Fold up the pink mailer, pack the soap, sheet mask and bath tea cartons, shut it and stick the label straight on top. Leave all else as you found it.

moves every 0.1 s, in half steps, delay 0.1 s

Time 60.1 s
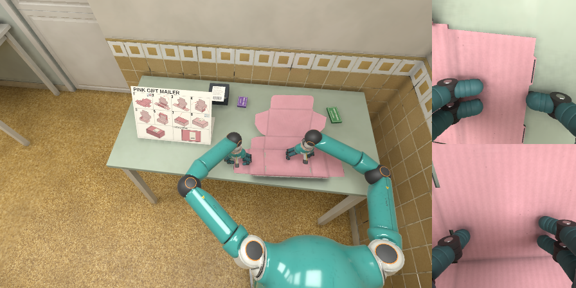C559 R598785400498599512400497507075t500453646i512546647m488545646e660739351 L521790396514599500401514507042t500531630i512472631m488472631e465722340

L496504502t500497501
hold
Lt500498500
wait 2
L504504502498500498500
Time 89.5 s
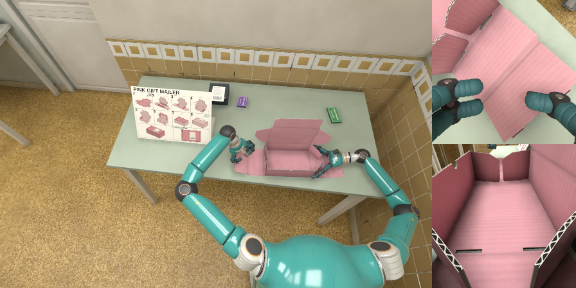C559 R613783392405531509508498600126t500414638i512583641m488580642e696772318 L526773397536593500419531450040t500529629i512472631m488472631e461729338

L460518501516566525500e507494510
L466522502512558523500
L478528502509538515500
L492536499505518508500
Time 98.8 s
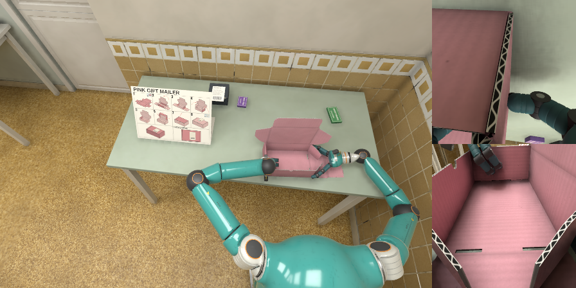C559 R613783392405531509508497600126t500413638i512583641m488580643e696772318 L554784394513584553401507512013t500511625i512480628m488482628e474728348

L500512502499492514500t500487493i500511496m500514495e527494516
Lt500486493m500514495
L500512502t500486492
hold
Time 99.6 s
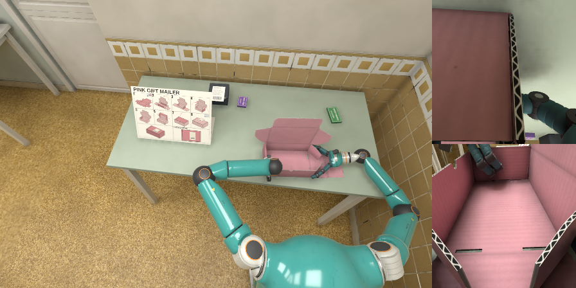C559 R613783392405531509508497600126t500413638i512583641m488580643e696772318 L554784394502584554400498506009t500510626i512483628m488484628e478727350

L502498502496518472500
L504496502498514478500i500512495m500517492
L504496502499506488500
hold
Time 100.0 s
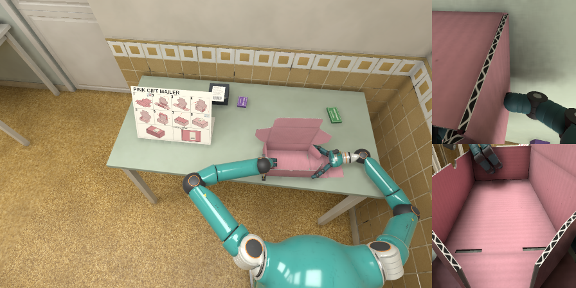C559 R613783392405531509508498600126t500413638i512583641m488580642e696772318 L554784394524583550403517518008t500508626i512483630m488484630e468728344

hold
L502506500501488520500
L504512500503474540500i500512492m500517489
L504516500503472544500
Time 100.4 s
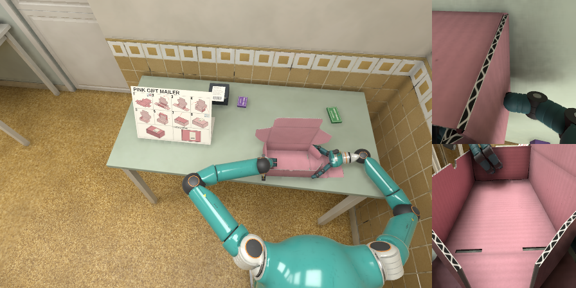C559 R613783392405531509509497600126t500413638i512583641m488580642e696772318 L554784394518584551402512515007t500508626i512483630m488485630e471728346

L502520500503474540500i500510495m500516491e594496547
L502522500500480532500e571494533
L502522500500488522500t500486491i500509495m500514494
L500524500499490516500
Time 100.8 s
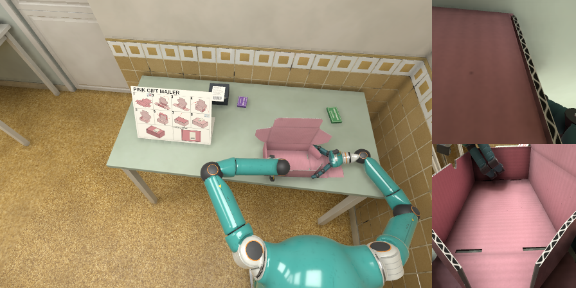C559 R613783392405531509509498600126t500413638i512583641m488580642e696772318 L553784394485583554401484497005t500509626i512487627m488487627e488726355

L498526500499492514500
L498528500499492512500
L498528498497494510500
L498528498497496508500
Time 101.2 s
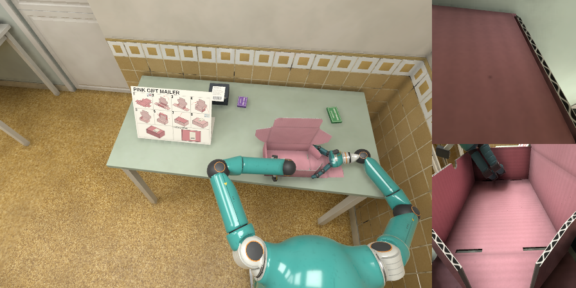C559 R613783392405531509509497600126t500413638i512583641m488581642e695771318 L553784394475580554403476491006t500511626i512487626m488487626e494726358

hold
hold
R500502502500500500500
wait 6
R500502502
Rt500506503i500499500m500490504 L498528498496500502500
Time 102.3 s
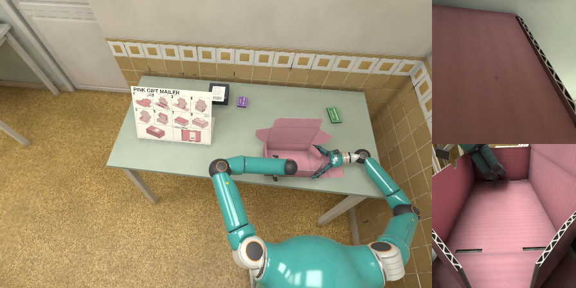C559 R613783392405530509509497600126t500413638i512583641m488580642e695771318 L553784394473580554404474490007t500511626i512487626m488487626e496726358

Rt500502501i500499500m500497501 L496528498496504496500
Rt500499499i500501499m500501499 L496530498495508488500
Rt500498498i500503498m500502498 L496532498493512480500
Rt500496497i500504497m500503498 L496534498492514477500
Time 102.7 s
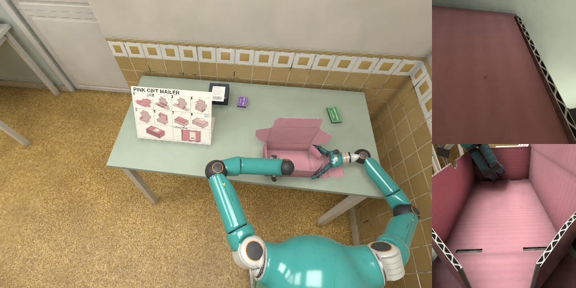C559 R613783392405530509509497600126t500413638i512584640m488582642e695771318 L554785394480581555402480494006t500511626i512488626m488487626e492726357

Rt500495497i500505497m500505497 L496534498492516475500
R502500504t500487490i500514492m500517490 L496534498492516477500
R508498501i500515491m500518489 L496528498494514478500
R520496499 L496528498495510484500
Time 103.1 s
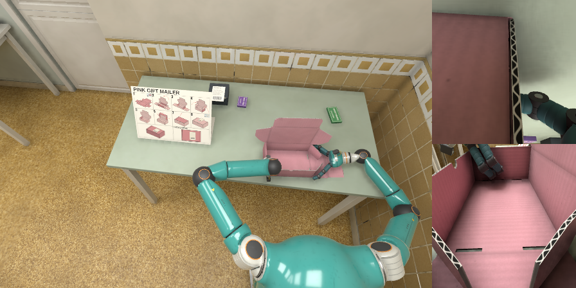C559 R613783392405531509509497600126t500406633i512591636m488589638e695771318 L554786394503585553400499507005t500510625i512487626m488487627e479728351

R548488496498500498500t500497496 L498528498495506492500
R572478497t500499498
R574476499i500501499
R562482499
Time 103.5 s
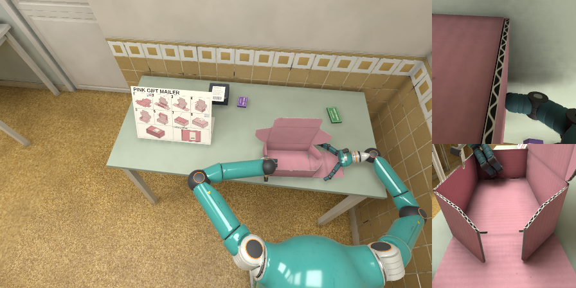C559 R623780391405531509509498600126t500399626i512602629m488602629e699768315 L554786394513584552401507512005t500509625i512486626m488487628e474729348

R534490499
R510498501
hold
hold
Rt500499500
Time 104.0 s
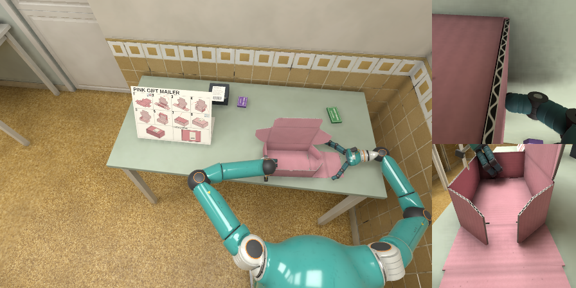C559 R631777391405531509509498600126t500399626i512602629m488602629e701766313 L554786394513584552401507512005t500509625i512486626m488487628e474729348

Rt500503504i500496504m500496504
Rt500512511i500487510m500486510
Rt500521516i500477515m500477515
Rt500523515i500476514m500476513
Rt500516510m500484508
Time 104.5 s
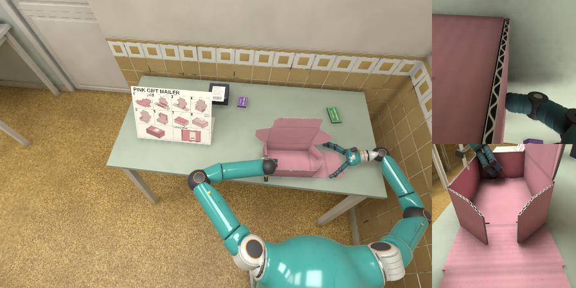C559 R631777391405531509508498600126t500413638i512586640m488586641e701766313 L554786394513584552401507512005t500509625i512486626m488487628e474729348

Rm500492504
hold
hold
R501482482497500480500t500506500i500494500m500493500
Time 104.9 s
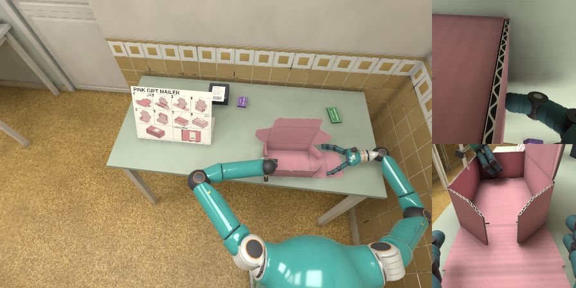C559 R631777391405531509508498600126t500425645i512575646m488575646e701766313 L554786394513584552401507512005t500509625i512486626m488487628e474729348

R501460458491500459500t500512500i500487500m500487500e537414483
R502446444490502445500t500511500i500488500m500488500e537388483
R500446444491500438500t500510500i500488500m500488500e520390497
R499454460496496444500t500507500i500488500m500488500e499422516
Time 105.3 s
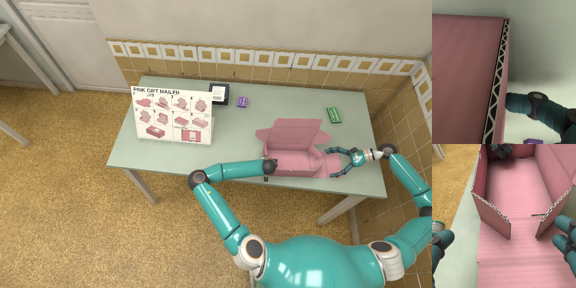C559 R632769381421561507509500600109t500436646i512562647m488562647e707751310 L554786394513584552401507512005t500509625i512486626m488487628e474729348

R499462482503492454500t500506500i500488500m500488500e486452529
R494470496509482461500t500505500i500488500m500488500e479470538
R486476501516472467500t500506499i500488495m500488495
R480482505520464472500t500508499i500488491m500488491
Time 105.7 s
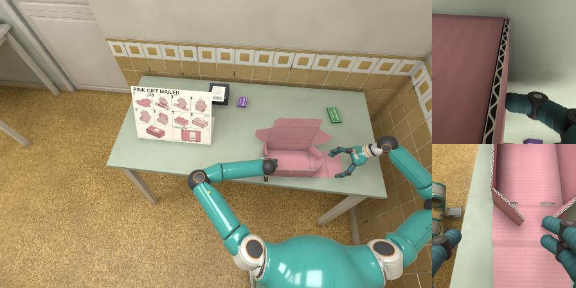C559 R631761376445583504498494600087t500444646i512548646m488547647e705738315 L554786394513584552401507512005t500509625i512486626m488487628e474729348

R474482506522458474500t500509500i500486485m500487485
R468484506524452474500t500509497i500488488m500489488
R464484507526448476500t500510494i500496493m500496493
R462486507526446478500t500509491i500497498m500497498
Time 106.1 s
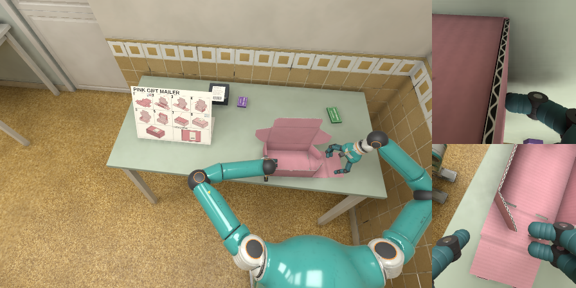C559 R625758377461592505463480591059t500455644i512530632m488531632e698735326 L554786394513584552401507512005t500509625i512486626m488487628e474729348

R459490509523444480500t500513487i500498500m500498500
R455492509521444480500t500511491i500499500m500499500
R453494510519446481500t500507499i500495498m500495498
R453496510513448481500t500495504i500499500m500499500e452476536
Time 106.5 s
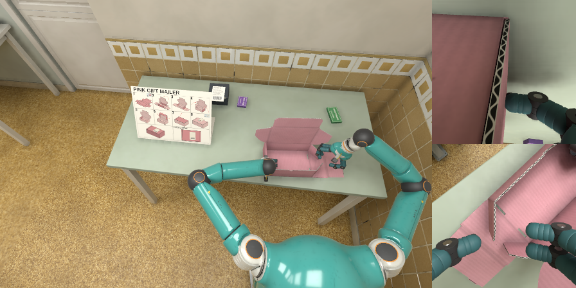C559 R616755378474596508426474562043t500469631i512529631m488529631e688734335 L554786394513584552401507512005t500509625i512486626m488487628e474729348

R451500512509450481500t500499498e448464534
R441500520508448477500t500501496e435454537
R430502531508444473500t500504495e415452542
R421502540506442473500i500497499m500496499e398448538
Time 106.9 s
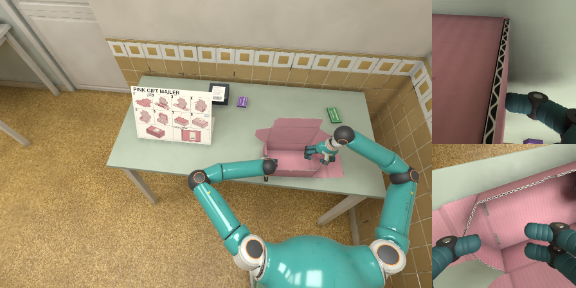C559 R604755381487599507404485526042t500469631i512528631m488528631e675726343 L554786394512584552401507512005t500509625i512486626m488487628e474729348

R415504546506446473500i500501500m500500499e384452535
R413504550504456478500i500501500m500501500e381458525
R413508550503468484500e387470514
R412520553503480492500
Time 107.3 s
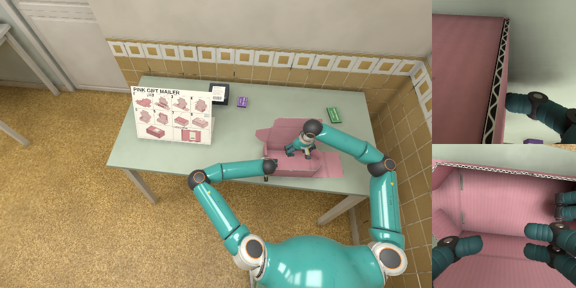C559 R586755391503600508401504488040t500471629i512528630m488527630e651716351 L554786394513584552401507512005t500509625i512486626m488487628e474729348

R410534555502490496500
R417542550502494498500
R431538541502496498500
R460524525
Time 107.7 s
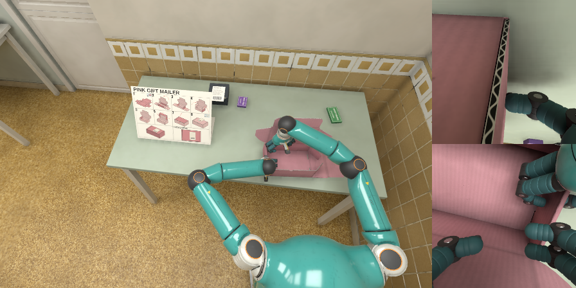C559 R569761400506599509402508480040t500471629i512528631m488528631e624717352 L554786394513584552401507512005t500509625i512486626m488487628e474729348

hold
hold
R502504504500500502500
hold
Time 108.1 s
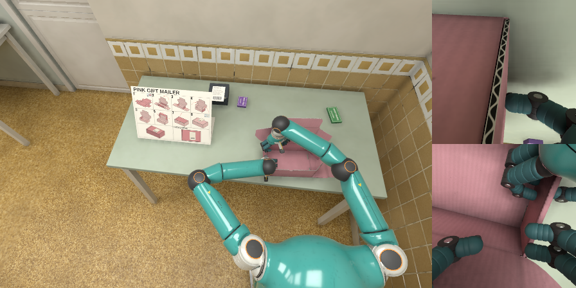C559 R564764403507599510402509480040t500471629i512528631m488528631e616719350 L554786394513584552401507512005t500509625i512486626m488487628e474729348

R500504502
R500518502
R500532502
R500532502
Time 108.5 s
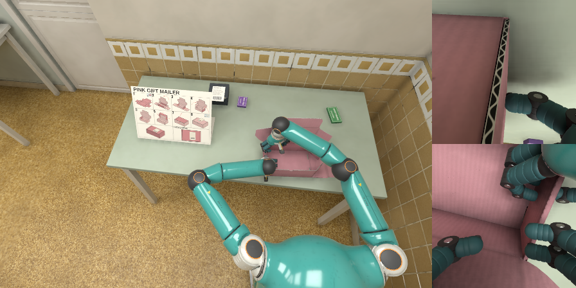C559 R564766403506599510402508480040t500471629i512528631m488528631e617720351 L554786394513584552401507512005t500509625i512486626m488487628e474729348

R502524502
R502516502500498500500
R502514504
R502518502
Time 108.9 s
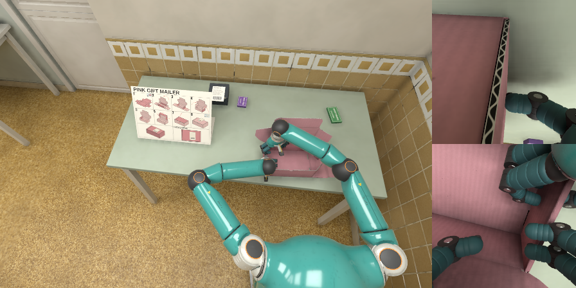C559 R564770403506599510403508479040t500471629i512528630m488528630e619722352 L554786394513584552401507512005t500509625i512486626m488487628e474729348

R502520502
R502522502
R504522502m500501502
Ri500501502
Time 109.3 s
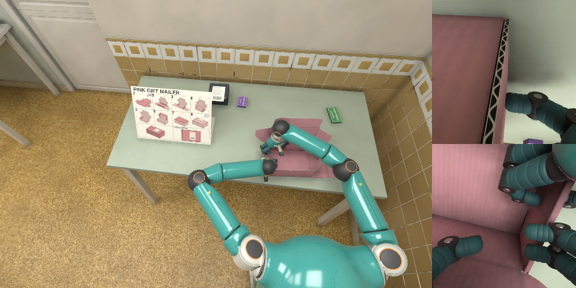C559 R564770403504599510402506479039t500471629i512527629m488527629e620723352 L554786394513584552401507512005t500509625i512486626m488487628e474729348

hold
Ri500501503m500502503
hold
Rm500502503
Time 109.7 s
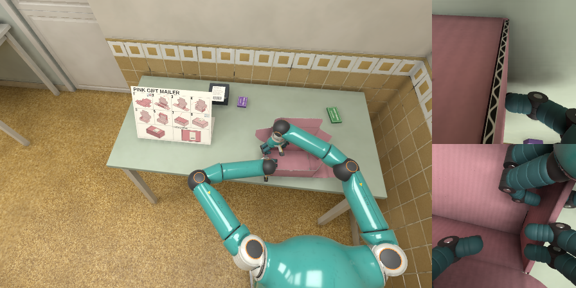C559 R564771403504599510402506479040t500471629i512528630m488527630e620723352 L554786394512584552401507512005t500509625i512486626m488487628e474729348

R502522502
Rm500502503
R502524502
R504526502i500502503m500503503
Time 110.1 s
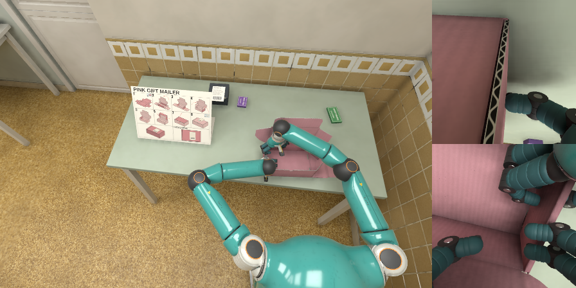C559 R564770403504599510402506479039t500471629i512527630m488527630e620723352 L554786394512584552401507512005t500509625i512486626m488487628e474729348

hold
hold
Rm500503503
hold
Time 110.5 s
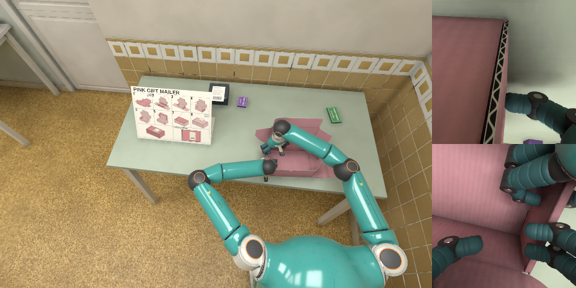C559 R564771403503599510402505479040t500471629i512528631m488527630e621723352 L554786394512585552401507512005t500509625i512486627m488486628e474729348

L500502504500500500500
hold
R502524502m500504503 Lt500485491i500511495m500515492
hold
L500502502
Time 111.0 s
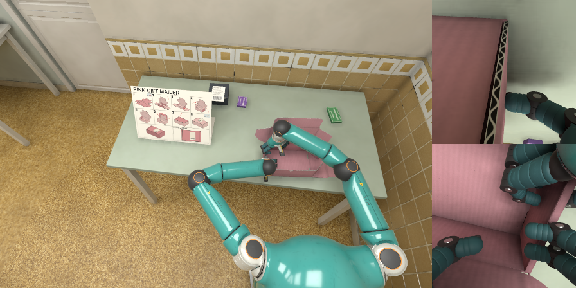C559 R564771403503599510402505479040t500471629i512528631m488528631e621723352 L554786394512584552401507512005t500508626i512486627m488486629e474729348

hold
Ri500501501
hold
L500502502500500500500
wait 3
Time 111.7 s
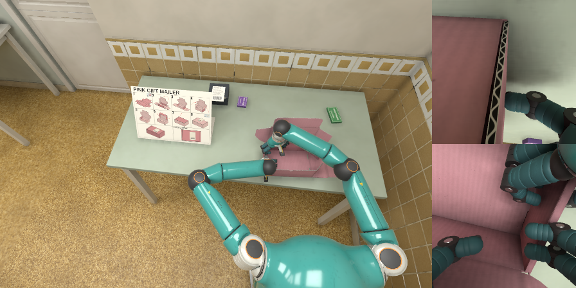C559 R564771403503599510402505479040t500471629i512528631m488528631e621723352 L553786394512584552401506512005t500508627i512486628m488486629e474729348

R500502502 Lt500487491i500511495m500514493
R500478502 L500504502t500494496i500505498m500507497
R510456497 L500514502498500498500t500501500i500500501m500500501
R531442488i500499499m500499499 L500524498494500500500t500502500i500498500m500498500
R572440477m500497498 L500524498487496509500t500503501i500497500m500497500
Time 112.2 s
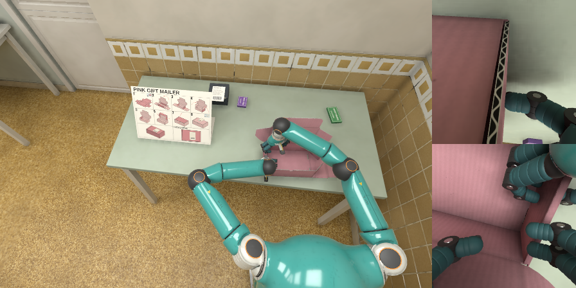C559 R565766403505599510403507479042t500471629i512529632m488531633e620721351 L554786394512584552401507512006t500508626i512486628m488486630e474729348

R604446468t500496502i500505501m500503500e620474501 L500508502479494516500t500504500i500496499m500496499
R608462466498502500500t500492508i500514513m500512512e618476493 L500494502471492518500t500513502i500489501m500490500
R590478469498504500500t500480515i500521515m500521514e597474485 L500484500465494519500t500517502i500486501m500486500
R566492477496510502500t500479514i500518511m500518511e571482485 L500468500459496509500i500491502m500491501
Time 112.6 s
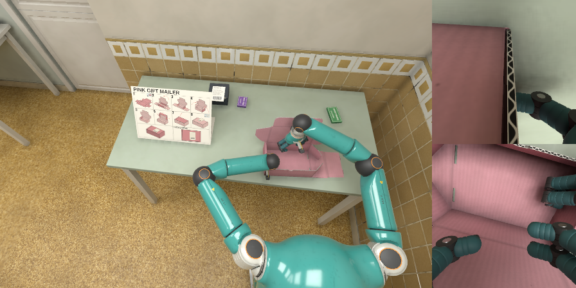C559 R584754397506599510402508479050t500467632i512534635m488534636e642715351 L553789394502592539400499507016t500514627i512481628m488481629e480728352

R553500484493520509500i500511504m500511504e557496488 L502448500456498499500t500508501i500497501
R547504488489534513500t500493502 L502424502458500499500i500500501
R545502489487544517500 L512414503464502499500t500502501
R543504489484556521500 L550450502478500500500
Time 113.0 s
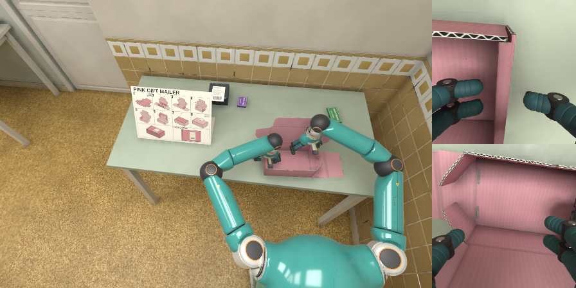C559 R597753393501600505400502495089t500446646i512552646m488552646e656713348 L553777393498600508400498506039t500528629i512472630m488472630e488723355

R539504491480566524500 L585494506492500499500
R537504491480574528500 L587520508e578504520
R537506491478580530500e572518469 L567532507
R533506492476584532500 L536554503
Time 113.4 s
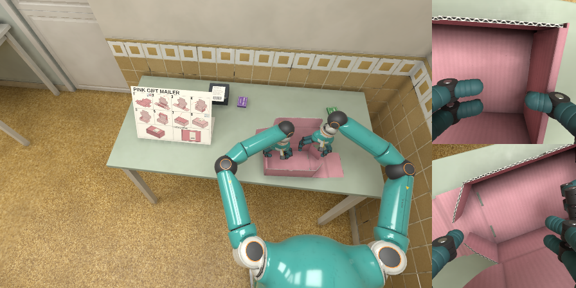C559 R606754391483598495411486543090t500446645i512553646m488553646e669717345 L568773394499600497400499507041t500529630i512472630m488472630e503722359

R529506492476584532500 L510576501
R527504492478580532500 L498582498
R525504492480576530500 L496572498
R523504492482568525500 L498542498
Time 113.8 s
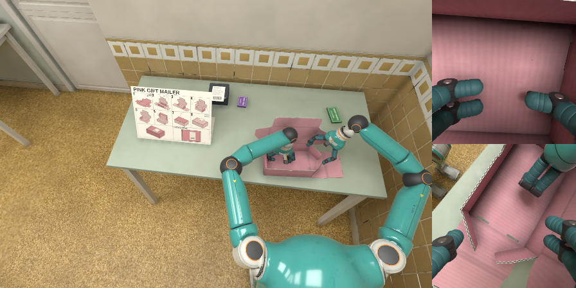C559 R612755389457590498458482589090t500446645i512553646m488553646e685722336 L572787395499600498400499507040t500529630i512472630m488472630e507729361

R522504492484558521500 L500514500
R518504495487546517500
R514504495489534513500 Li500499501m500499502
R508502497495518508500
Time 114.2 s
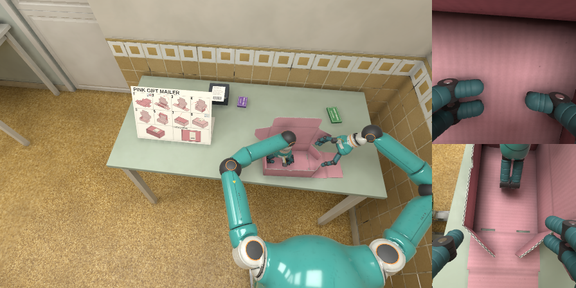C559 R616755387444582510504491599090t500446645i512553646m488553646e696724326 L572791395500600499400500507040t500529629i512473630m488473629e506731361

R504502500
Li500499502
Lm500498503
L498514500t500499501i500498502
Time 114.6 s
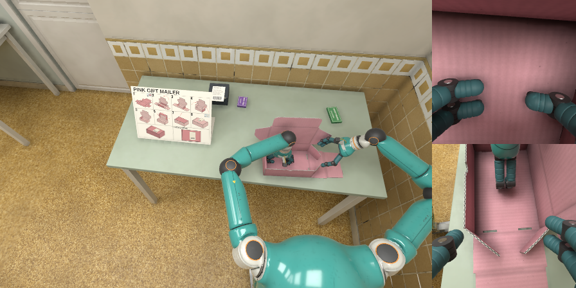C559 R618755387442581513512493599090t500446645i512553646m488553646e698724323 L573791395500600499400500507040t500530629i512473630m488473630e506731361

L498518500
L498522500t500499501
Lm500497503
L498524500i500497502
hold
L498526498t500499502i500497503m500496504
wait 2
Li500496503
L498526500
Lt500499502m500495504
hold
R503502508
R516504527 Lt500499502i500496503
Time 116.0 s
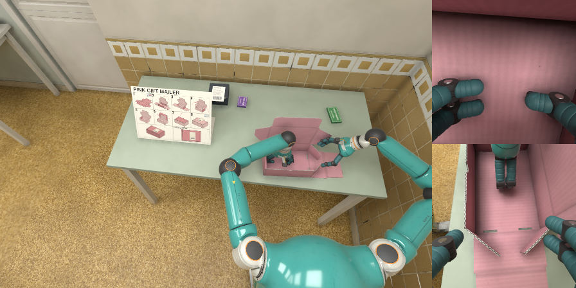C559 R618755387442581513512493599090t500446645i512553646m488553646e698724323 L572791395500600499400500507040t500529629i512473630m488473630e506731361

R530506548498502500500
R526504558 Lt500499502m500495504
R512504555500502500500 Li500495503
R501510518 Lm500494505
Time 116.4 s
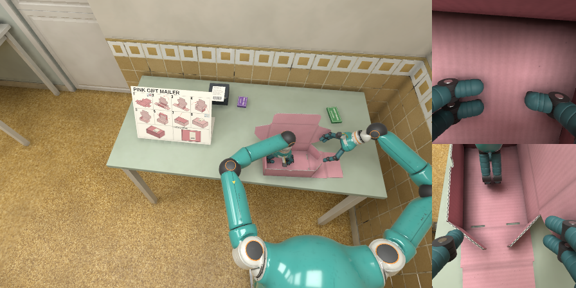C559 R622756393442581513513494599089t500446645i512553646m488552647e696726327 L572791395500600499400500507040t500529629i512472630m488473630e506731361

R498522478t500498500i500503500m500503500e518500479
R515544465498500506500e533508463
R532562470495498514500e537522457
R541570481493496521500t500497500i500503500m500504500
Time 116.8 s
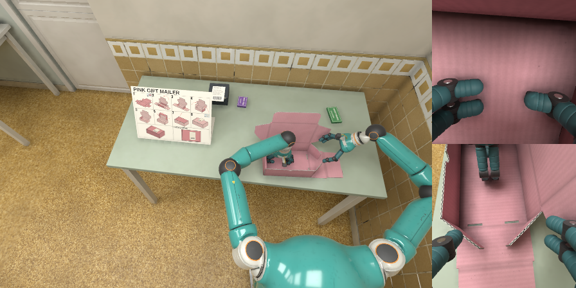C559 R623760393441580513514494599092t500445645i512554647m488554647e698727324 L572791395501600499400501507039t500528630i512472631m488472630e506731361

R533568492494496523500t500497500i500503500m500503500
R502560502495498518500t500496500i500504500m500503500 L500526498t500500502
R468548506499500514500t500498500i500502500
R455532509501500510500
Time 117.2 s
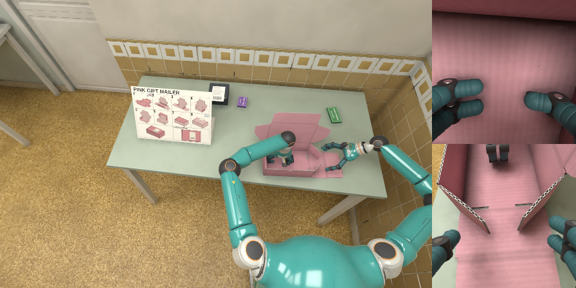C559 R628775390429570509512500599099t500442645i512557647m488557647e703735319 L572791395500600499400501507039t500529630i512472631m488472630e506732361

R456520507t500503500i500497500m500497500
R466510504t500508501i500496501m500496501
R474504504500500498500t500511501i500494501m500494501 Lm500494505
R478504504500500494500t500506501i500497501m500497501 Lt500501501m500493504
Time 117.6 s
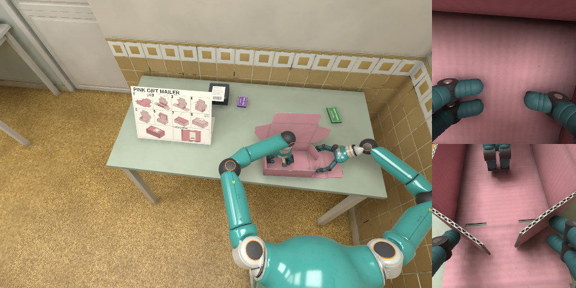C559 R619779391426567509512500599096t500443645i512556647m488556647e701739322 L572791395500600499400501507039t500529630i512472631m488472630e506732361

R476504502498500494500t500504500i500497500m500498500
R466504504497502492500t500504500i500497500m500497500
R456506505497500490500t500505500i500495500m500496500e476488528
R448506506499500488500t500507500i500494500m500495500
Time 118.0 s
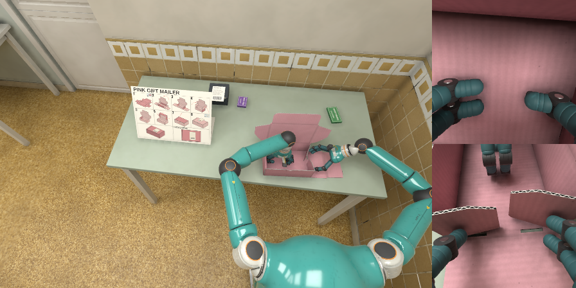C559 R614780392430571509513500599085t500450646i512553647m488552647e698738325 L572791395501600499400501507040t500529630i512472630m488473630e506732361

R448508506499500488500t500506500i500495500m500495500
R462506507499500488500t500501500i500499500m500498500
R476504506499500490500t500492500i500505500m500504500 Li500495503
R484504505497498492500t500485499i500510499m500509499 Lm500492505
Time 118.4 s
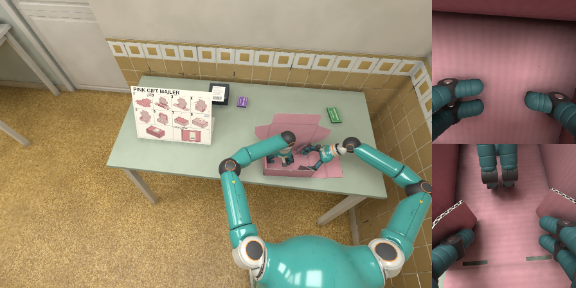C559 R604781392436577508513500599072t500458646i512546647m488547647e692736332 L572791395501600499400501507040t500529629i512472630m488472630e506731361

R486504503498498494500t500490499i500505499m500504499 Li500494503
R490504503500500496500t500487499i500510499m500507499
Rt500493499i500505499m500502499
R502500502t500494499i500505499m500502500 L498526500498500502500
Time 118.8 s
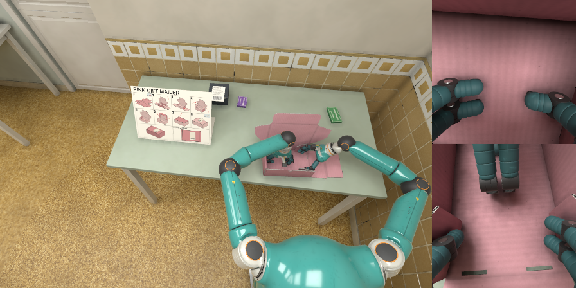C559 R602781392440580507512500599091t500445645i512553647m488554647e689735335 L572791395501600499400501507040t500529629i512472631m488472630e506731361

R508498501t500503500i500498500m500497500 Lm500491505
R514496501500500502500t500511501i500496501m500495501
R518496501t500521500i500489501m500489501
R522496502t500530497i500480500m500480500
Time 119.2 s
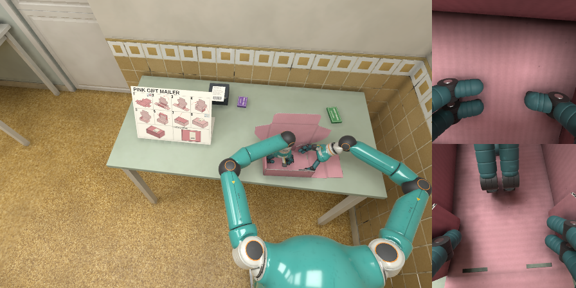C559 R603780392440579507512500599091t500446646i512554647m488553647e690735334 L572791395501600500400501507040t500529629i512472631m488472630e506731361

R524496500t500535493i500474498m500473498 Lt500501502
R530492500498502500500t500529491i500476496m500475496
R538488499498502498500t500515493i500482496m500482496
R544486501500500496500t500498499i500496499m500496499
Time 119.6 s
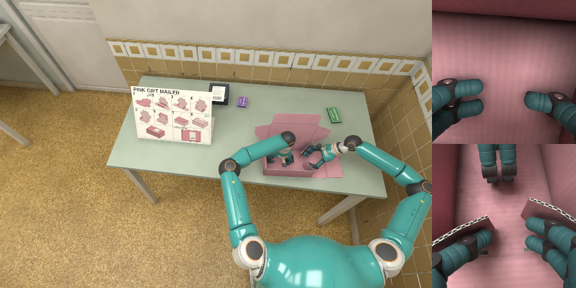C559 R607779392439579507512500599035t500479642i512532646m488531646e693734331 L572791395501600500400501507040t500529629i512472631m488472630e506731361

R548484500500500494500t500491498i500504501m500504501e517478481
R542486499498502494500t500495498i500503501m500503501 Lt500502502m500491505
R534490500t500478504i500517501m500517501
R518496503500500498500t500489504i500507500m500508500
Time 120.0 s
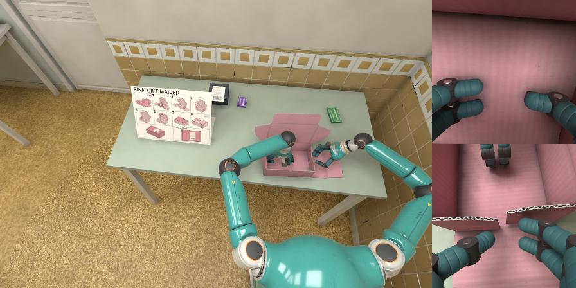C559 R618775391443581508513500599026t500481636i512524645m488524645e696731327 L572791395501600500400501507040t500529630i512472631m488472630e506731361

R506500502t500502500i500497498m500498498
R500502502t500516495i500488496m500488496 Lm500490505
Rt500513495
R502502504502496498500t500483500i500511494m500511494
